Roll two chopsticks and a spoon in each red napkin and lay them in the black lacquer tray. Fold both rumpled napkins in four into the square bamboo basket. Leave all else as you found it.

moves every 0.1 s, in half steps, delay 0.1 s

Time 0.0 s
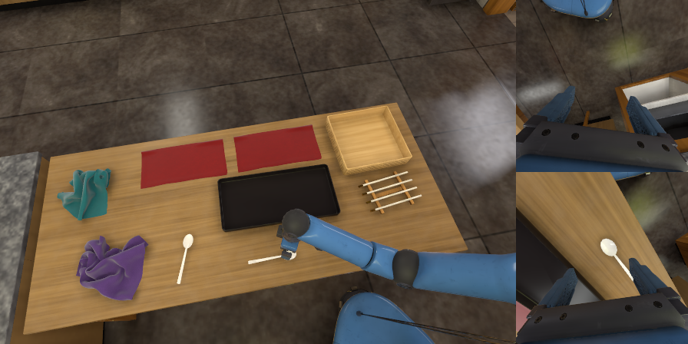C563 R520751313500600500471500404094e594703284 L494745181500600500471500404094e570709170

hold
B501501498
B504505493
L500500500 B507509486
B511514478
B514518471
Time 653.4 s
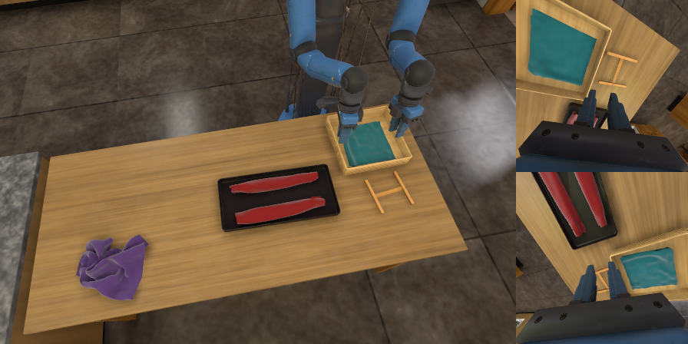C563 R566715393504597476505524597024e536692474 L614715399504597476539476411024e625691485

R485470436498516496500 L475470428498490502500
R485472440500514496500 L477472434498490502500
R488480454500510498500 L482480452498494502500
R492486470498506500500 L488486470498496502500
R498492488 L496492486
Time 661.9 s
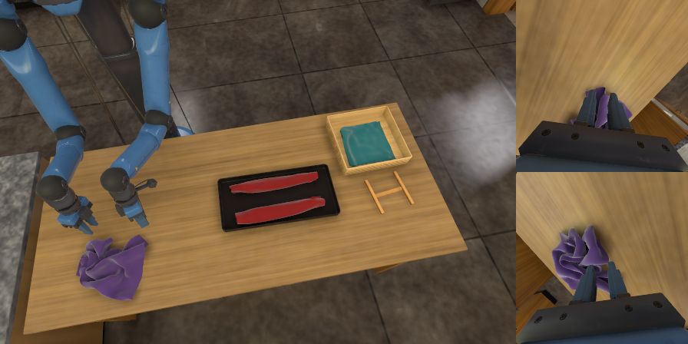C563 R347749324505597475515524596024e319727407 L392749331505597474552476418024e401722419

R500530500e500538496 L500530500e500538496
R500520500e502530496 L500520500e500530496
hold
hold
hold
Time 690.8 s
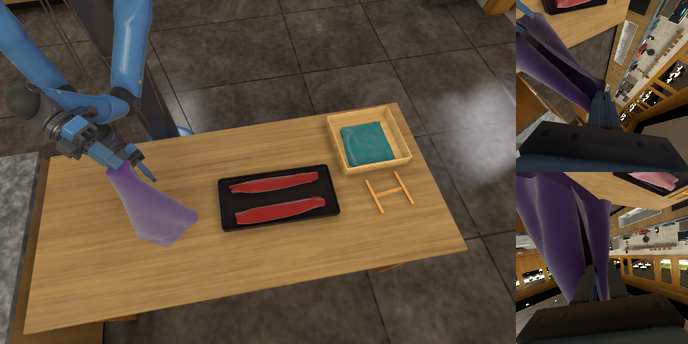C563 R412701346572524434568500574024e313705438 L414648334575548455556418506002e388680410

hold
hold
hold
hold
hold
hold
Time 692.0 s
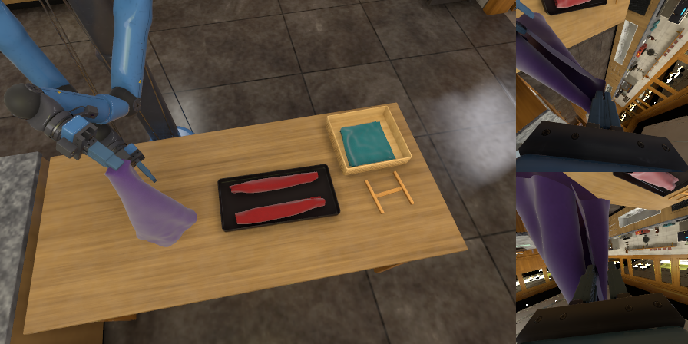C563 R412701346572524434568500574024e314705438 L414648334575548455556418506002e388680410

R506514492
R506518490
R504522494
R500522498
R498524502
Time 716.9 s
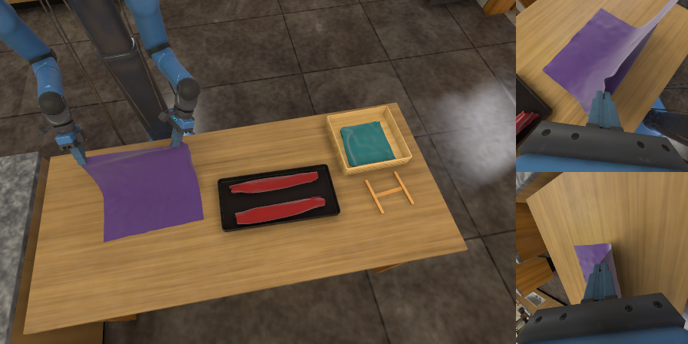C563 R331737385510587452482549585002e284698480 L413737404464584459434508574002e394701495

R494544536516500502500 L494542536518494494500
R494540532516500502500 L494540532516492496500
R496530524512500502500 L496532526514492496500
R498518514508500502500 L498520516508494498500
R498510508 L498508508504498500500
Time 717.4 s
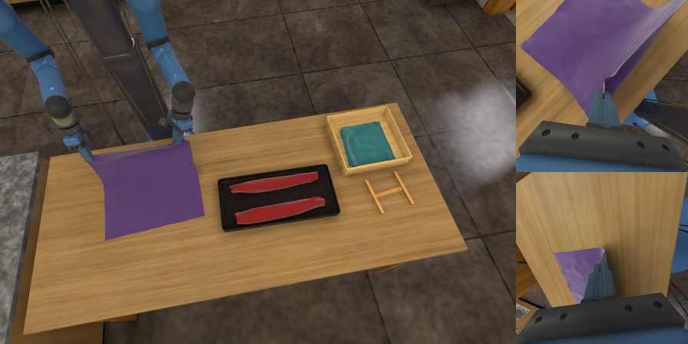C563 R330746392508592462481538590002e282697481 L412746411470590469429501571002e394699501

hold
R500500500502500500500
hold
hold
hold
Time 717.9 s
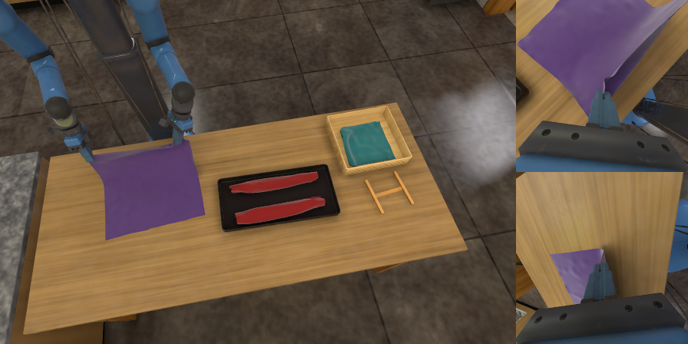C563 R329747392507593464481537591002e283697481 L412747412470590469429500571002e394699501

hold
R502496494 L502498494502496502500
R504496484502498500500 L506496488502490504500
R506494474504496502500 L508494478504484506500
R510492464506496502500 L512492470506478508500
R512490458506496502500 L514492466506476510500
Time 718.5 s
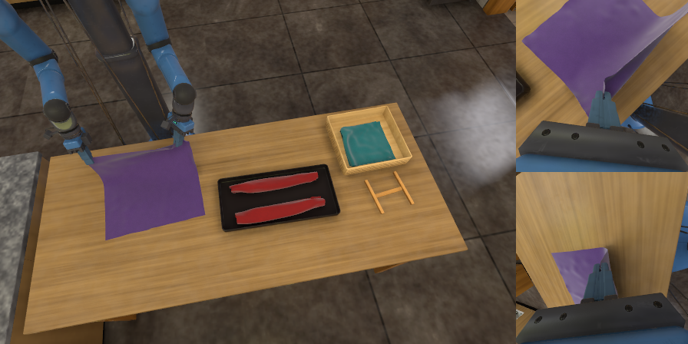C563 R331745387508594466479535591002e288700476 L413745407469590468422495562002e396701497

R512490456506496502500 L514490464506474512500
R510490456506494502500 L514490464508472510500
R510490458506494502500 L514490464508472510500
R510492458504496502500 L516490464506476510500
R510494456504498502500 L516492462504478510500
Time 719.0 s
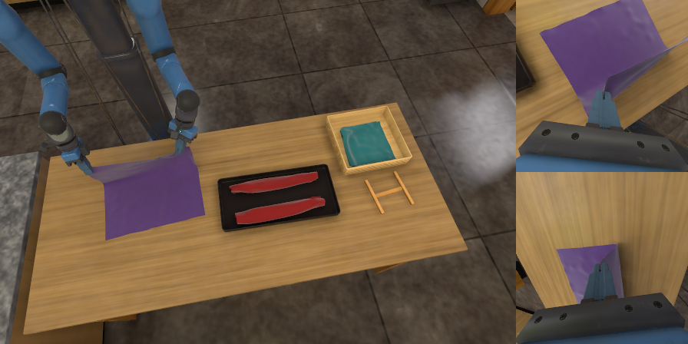C563 R334743376508595471475530592002e295704465 L417743398468589467411484543002e399704489

R510496452504498502500 L518498460504482508500
R510502452504498502500 L518502458504486506500
R510504452504500502500 L518504456502488506500
R510506452 L518504454502488504500
R510506452502500502500 L520504456502488504500
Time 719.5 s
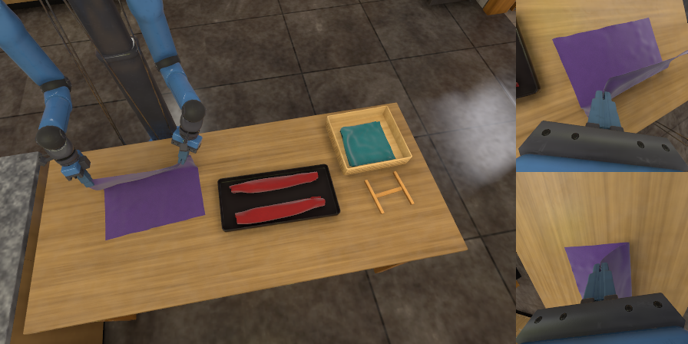C563 R338743364508596475473526593002e302706451 L420743387465587465408475530002e405706479

R508506452504500502500 L520506456502490504500
R508510452 L518510456502490504500
R508514452502502502500 L518512456502490504500
R508520454 L518518460502490504500
R506524458502500504500 L518524462502490502500
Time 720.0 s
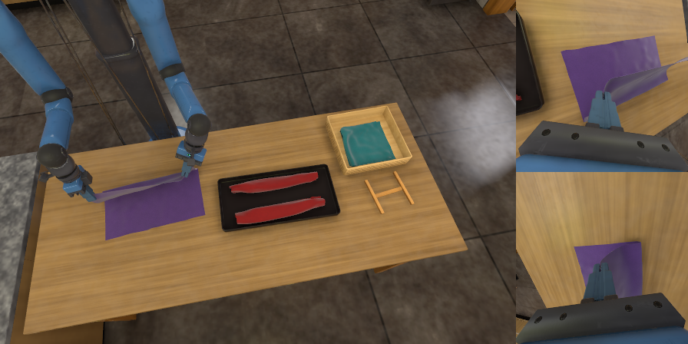C563 R342746350508597477473524593002e308706437 L424746375462585464408469522003e410706468

R506528460 L518526464504490500500
R506528460 L518528462504490500500
R504532462500502502500 L518532464504490498500
R502534464502502502500 L518534468504490498500
R502536468 L516534470506492498500
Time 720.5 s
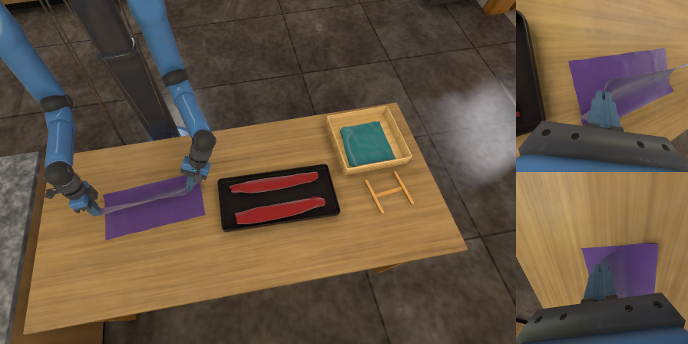C563 R345754340507598479472522594002e312704427 L427754364463586465407466515003e415706458

R500536472 L516534474506494496500
R498528478500500502500 L514526482506494496500
R496518486 L512516490
R494508494500502502500 L510508496502496496500
hold
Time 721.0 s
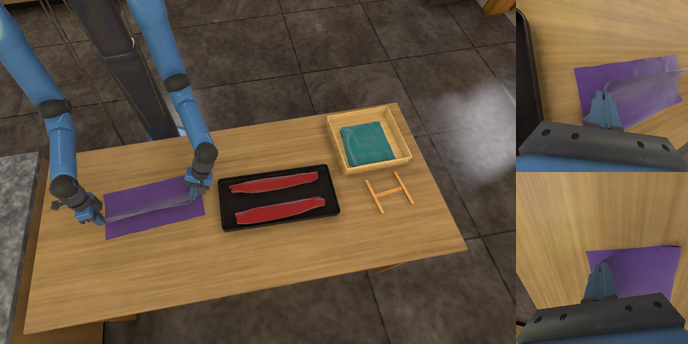C563 R347761334507598480472521594002e314702420 L429761359464588467407466510003e418704451

hold
R494506498 L508504500
R496512494 L510510496
R496518488502500502500 L512516490502496496500
R496522486 L512522488504496496500
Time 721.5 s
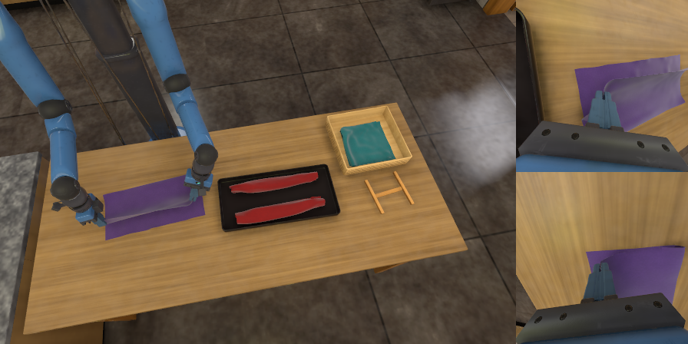C563 R348763333507598481472520594002e315701418 L429763358465588468406466509003e418704449

R496524484502502504500 L512524488504498496500
R496524486502502504500 L514522490504498494500
R498524486502500502500 L514522490506496492500
R496524488504500504500 L514524490508496492500
R494520490 L514520492508498494500
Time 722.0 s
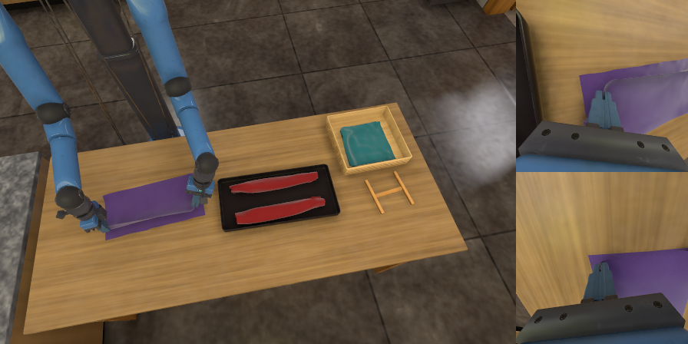C563 R349770329506599484472517595002e317698412 L431770354467590472406468507003e420702443

R494516494502502502500 L514514496506498494500
R494508496502502502500
R492502498
hold
hold
